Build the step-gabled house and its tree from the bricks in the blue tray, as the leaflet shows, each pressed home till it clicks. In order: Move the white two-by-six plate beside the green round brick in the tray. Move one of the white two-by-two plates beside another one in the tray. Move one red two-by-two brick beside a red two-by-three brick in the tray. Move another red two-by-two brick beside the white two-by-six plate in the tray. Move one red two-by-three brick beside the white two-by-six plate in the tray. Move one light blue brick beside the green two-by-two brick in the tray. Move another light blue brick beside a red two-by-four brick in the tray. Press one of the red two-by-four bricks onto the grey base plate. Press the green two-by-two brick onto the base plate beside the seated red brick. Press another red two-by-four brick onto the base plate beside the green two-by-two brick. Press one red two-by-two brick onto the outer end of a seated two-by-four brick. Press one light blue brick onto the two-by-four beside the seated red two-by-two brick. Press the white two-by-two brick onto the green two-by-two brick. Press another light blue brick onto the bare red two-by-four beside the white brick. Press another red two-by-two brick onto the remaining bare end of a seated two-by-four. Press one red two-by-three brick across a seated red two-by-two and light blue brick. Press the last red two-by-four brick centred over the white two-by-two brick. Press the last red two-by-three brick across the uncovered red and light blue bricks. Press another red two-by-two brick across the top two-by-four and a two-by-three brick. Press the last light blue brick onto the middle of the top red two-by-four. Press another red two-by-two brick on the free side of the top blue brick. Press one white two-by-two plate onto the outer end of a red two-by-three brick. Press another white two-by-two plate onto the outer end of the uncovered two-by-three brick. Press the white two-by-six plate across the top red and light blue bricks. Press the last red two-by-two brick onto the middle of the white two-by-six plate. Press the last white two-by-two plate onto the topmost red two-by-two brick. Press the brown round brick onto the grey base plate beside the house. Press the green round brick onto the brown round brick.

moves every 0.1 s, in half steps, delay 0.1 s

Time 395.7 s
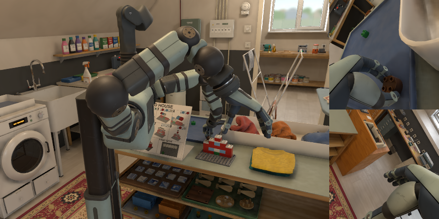C518 R549567399499600500599501489081t513490603i518589604m503590605r489590602e468539384 L565670618500600500528500404025t512480604i520442605m505443605r492466553e545565568

Lt502482495i499511497m500509497r500500498
Lr500500498
Lr500500498
hold
L497496500r500500498
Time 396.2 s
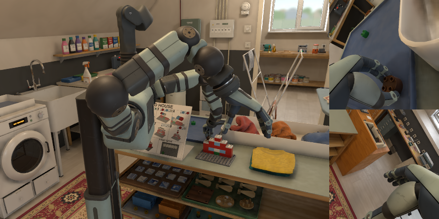C518 R549567399499600500599501489081t513490603i518589604m503590605r489590602e468539384 L565670619500600500529500404025t512480604i521442605m506443605r492466551e545565568

L497486500
L498468499
L499450494r500499498
L493434483
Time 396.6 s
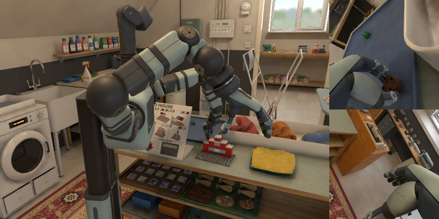C518 R549567400499600500599501489081t513490603i518589604m503590605r489590602e468539384 L565665618500600500528500404025t512480604i521442605m506443605r492466549e543559567

L487424463
L481426444498502499500
L474438427t503482495i498510497r499499499
L470456415
